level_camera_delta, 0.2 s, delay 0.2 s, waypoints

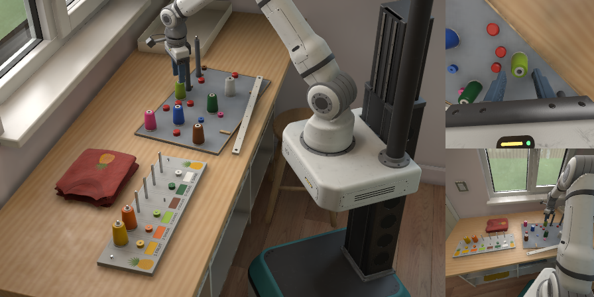R -174 1078 1867, 1 100 0, -42 0 91, 45. Base. Camera 1176, -1 60 80, 100 2 0

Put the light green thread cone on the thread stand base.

R501523499500500500500
